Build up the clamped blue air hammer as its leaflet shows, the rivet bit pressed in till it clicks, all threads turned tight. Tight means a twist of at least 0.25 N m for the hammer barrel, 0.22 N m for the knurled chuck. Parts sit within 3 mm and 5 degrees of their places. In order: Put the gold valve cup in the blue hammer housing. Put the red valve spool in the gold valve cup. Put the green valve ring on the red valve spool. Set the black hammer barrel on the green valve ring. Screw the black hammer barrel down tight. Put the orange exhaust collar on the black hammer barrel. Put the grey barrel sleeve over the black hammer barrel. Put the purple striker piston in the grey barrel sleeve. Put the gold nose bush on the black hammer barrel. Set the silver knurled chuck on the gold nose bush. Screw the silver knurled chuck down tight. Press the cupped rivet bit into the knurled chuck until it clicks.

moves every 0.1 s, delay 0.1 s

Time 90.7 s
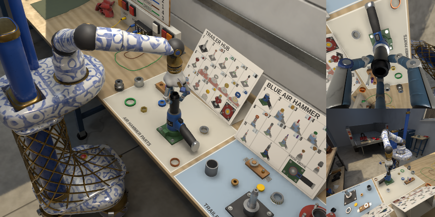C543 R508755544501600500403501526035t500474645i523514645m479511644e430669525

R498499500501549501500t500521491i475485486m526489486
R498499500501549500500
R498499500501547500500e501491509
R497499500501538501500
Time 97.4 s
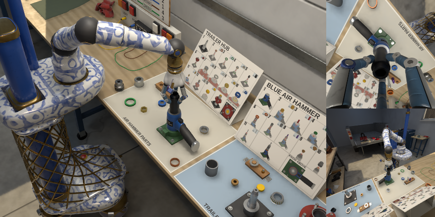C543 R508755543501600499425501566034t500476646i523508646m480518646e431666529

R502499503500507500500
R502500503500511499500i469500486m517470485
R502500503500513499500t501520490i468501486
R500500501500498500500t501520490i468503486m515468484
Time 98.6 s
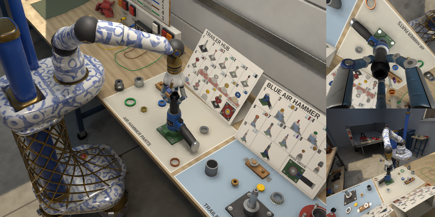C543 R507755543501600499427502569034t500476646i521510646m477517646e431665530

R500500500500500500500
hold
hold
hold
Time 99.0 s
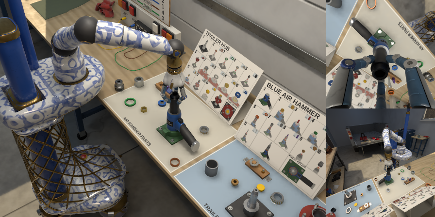C543 R507755543501600500426501567034t500476646i520511646m476516646e431665529

R500500500500500500500
hold
Rt501521490i472502487
hold
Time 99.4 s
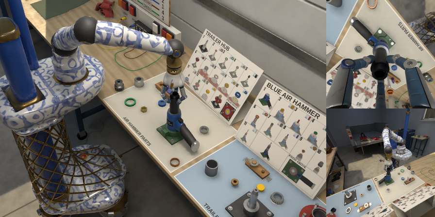C543 R507755543502600500425501566034t500476646i519511646m475515646e431665529

hold
R502500502499501500500t500512495i484500494m516485492
R502500503499497500500t500501500i498500500m502498500
R502500503499493500500t500499500i501500500m499500500
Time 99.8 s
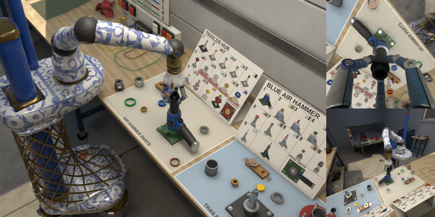C543 R507755543502600499424502565035t500476646i520512646m475516646e431665529

R502500502500493500500t500499500i501500500m498500500
R501500502500494500500t500499499i500501499m498501500
R500497501500492500500t500498499i500501499m497501500
R500485500499478500500t500491500i507505499m493504500
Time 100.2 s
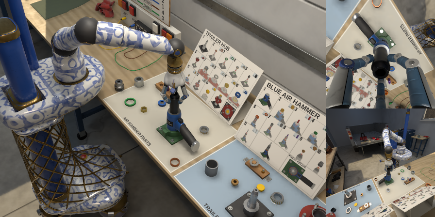C543 R508754543502600499417502556041t500473646i524513647m473516647e431666529

R500473500499463501500t500490500i509506499m494503500
R499468500499457501500t500493501m497501500
R499470500499459500500i504502500m500499500e494501495
R500481500499475500500m501499500
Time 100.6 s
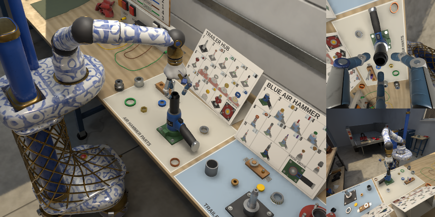C543 R508743544502600499400502505057t500464647i531518646m468519647e429665528

R500494499500492501500i499499501
hold
hold
R500497513500500500500
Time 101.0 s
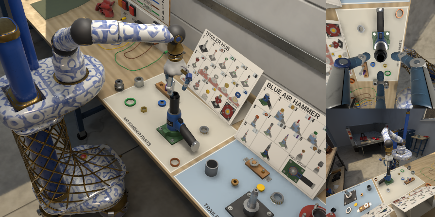C543 R508740543501600499400501491056t500464647i531518647m468518647e428666527

R501494527500499500500
R501492539500498500500
R502490547500497500500t500498500i502501500m498501500
R502489552500497500500t500492500i507504500m494504500
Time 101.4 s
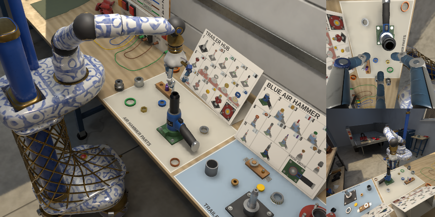C543 R508738554501600499401501489056t500464647i531518647m469518647e430663531

R502488554500497500500t500490500i509505500m492505500
R501489554501497500500e515495519
R501489554501497498500e514495519
R501490554501496494500e507491519
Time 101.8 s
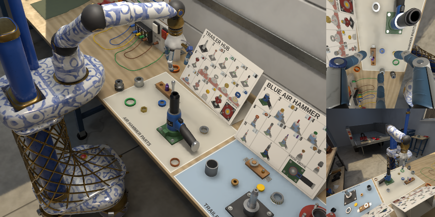C543 R508732580502600499401502484074t500455647i539522647m461522647e436659540

R501490554501496489500e500487518
R500491554503497486500
R499493554505497484500
R500496554506496483500
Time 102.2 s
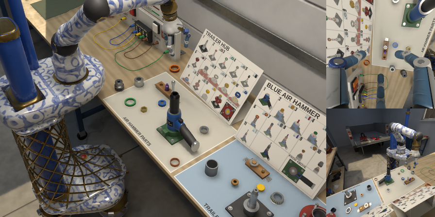C543 R509729601516599501403516479076t500454647i540523647m461523647e437654548

R500500553507496484500
R501512550509497484500
R500524547510498485500
R499534541509499491500e513501522
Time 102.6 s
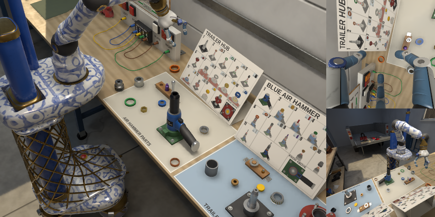C543 R509732627541590513413543478076t500454647i540523647m461523647e436648557

R500540536507501498500e525512521
R502545530504502506500e536524519
R503547527500503512500e543534519
R503549525497504515500e544541522
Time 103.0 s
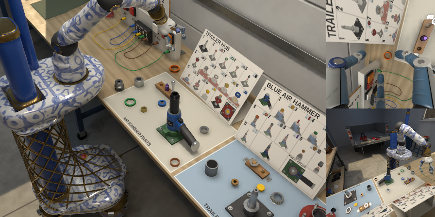C543 R509750642540590519411543483076t500454647i540523647m461523647e446653567

R503550523496505517500e540545527
R503550523495505517500e535548531
R502549523494505516500e530550535
R501548522493506514500e523548538
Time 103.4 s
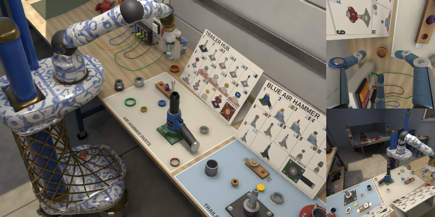C543 R510772653517598510402518488076t500454647i540523647m461523647e464673579

R501545520494505512500e517546538
R501536516496504508500e510536530
R500525511497503504500e504523521
R500512506e502512511
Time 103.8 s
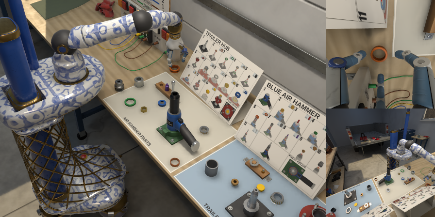C543 R509788661501600501400501493076t500454647i540523647m461523647e472693595

hold
R500500500
hold
hold
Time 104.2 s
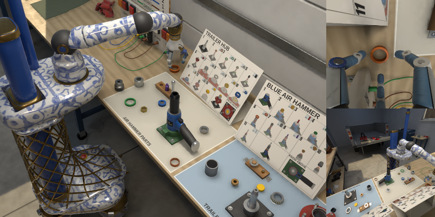C543 R509792662500600500400500495076t500454647i540523647m461523647e472696597

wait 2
R502511501
R504522502
R503526501
R501522500500501500500
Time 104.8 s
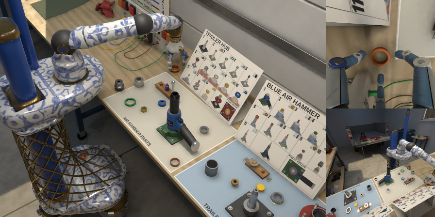C543 R510795662500600500400500494076t500454647i540523647m461523647e473700599

R500512500
R499504500
R500500500
hold
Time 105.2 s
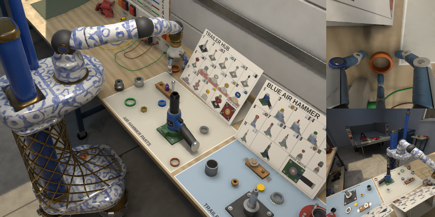C543 R510803663500600500400500495076t500454647i540523647m461523647e473704600

hold
Rt500503500i497499500m502498500
Rt500509500i493496500m507496500
Rt500512500i489494500m510494500
Rt500513500i489494500m511494500
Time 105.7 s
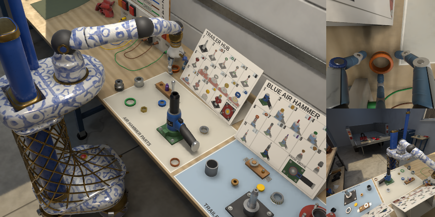C543 R511803663500600500400500495071t500457647i538522647m462522647e473704600

Rt500502499i498499499m502499499
Rt500506498i493496498m507496498
Rt500510496i487493495m513492495
Rt500514496i483490494m518490494
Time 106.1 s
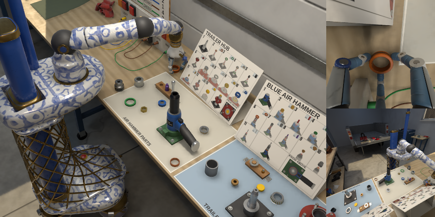C543 R511803663500600500400500495055t500466647i531518647m469518647e473704600

hold
hold
R499488500500499500500
R499476499500497500500
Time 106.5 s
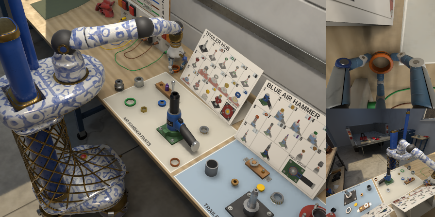C543 R511803663500600500400500495051t500468646i530517646m471517646e473704600

R497473497500492500500
R496474496500486500500
R495475496500483501500
R494474495500482501500
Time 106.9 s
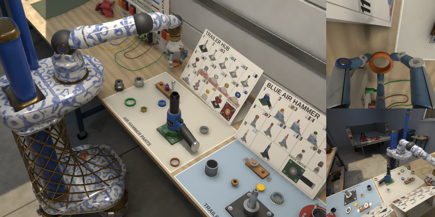C543 R509792662501600500401501483051t500468646i530517646m471517646e472696597

R493473494500481500500
R493474494500481500500
R493474494500482500500
R492474493500482500500i483492494
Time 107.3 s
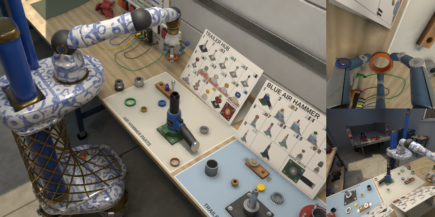C543 R506780659500600500410500455051t500468646i530517646m471517646e471689591

R490475492500482501500
R489476492499482501500
R488478490499482500500
R485480488500482500500e495490481
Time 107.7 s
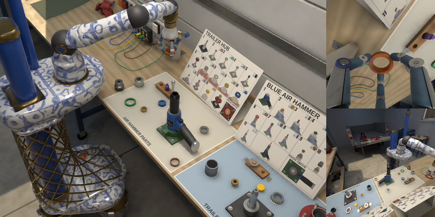C543 R502769656500600500426500432051t500468646i530517646m471517646e469682585

R483485486500482501500e495492480
R483490486500483501500
R486494489500487500500
R489497491500491500500
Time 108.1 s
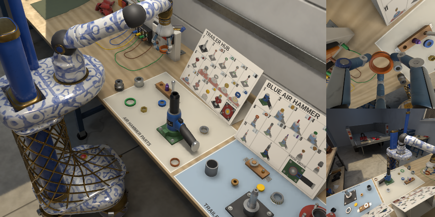C543 R495763650500600500447501415051t500468646i530517646m471517646e466677577

R494499495
hold
R500500500499500501500
hold
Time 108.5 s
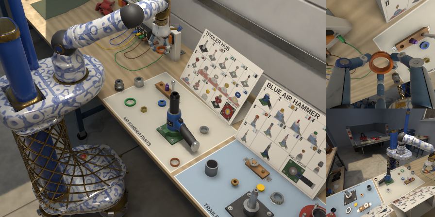C543 R492762648500600501455501411051t500468646i530517646m471517646e465676574

hold
hold
B499497500
B498492500
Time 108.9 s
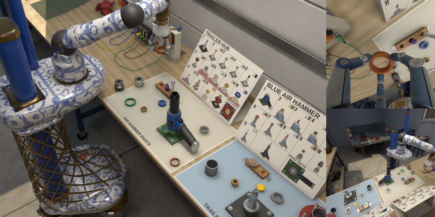C543 R492762647500600500455500411051t500468646i530517646m471517646e465676574

B496486500
B494480500
B493474500
B491469500
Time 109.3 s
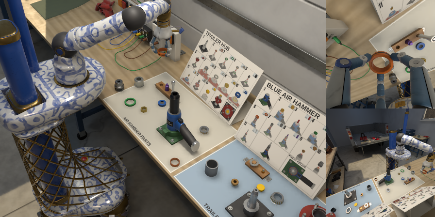C543 R494762642500600500455500411051t500468646i530517646m471517646e467676569

B490465501
B489461501
B488458500
B487455500
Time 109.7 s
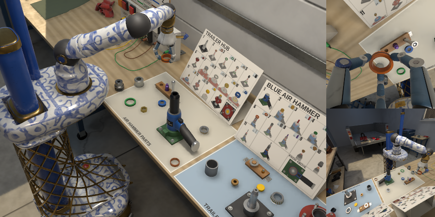C543 R500762627500600500455500411051t500468646i530517646m471517646e473676554

B487453500
B486451500
B486451501
B486451501
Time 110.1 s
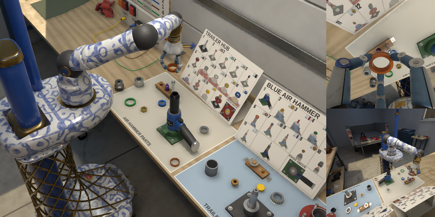C543 R507762607500600500455500411051t500468646i530517646m471517646e480676534

B486452500
B487454500
Ri483493494m517492494 B488457500
B489459500
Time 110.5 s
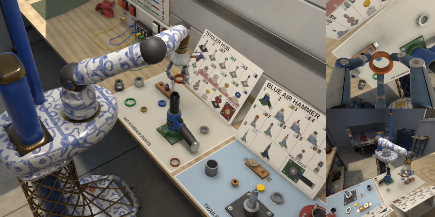C543 R515762586500600500455500411051t500468646i530517646m471517646e488676513

B490463501
B491467501
B492472500
B493478500
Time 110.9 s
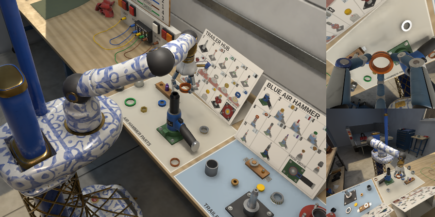C543 R521762570500600500455500411051t500468646i529517646m471517646e494676497

B495484500
B497489500
hold
hold
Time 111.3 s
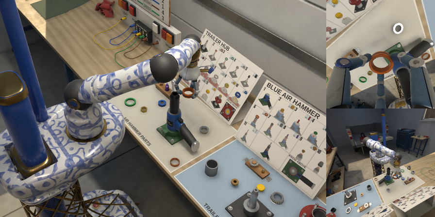C543 R524762563500600500455500411051t500468646i529517646m471517646e497676490

hold
hold
hold
hold
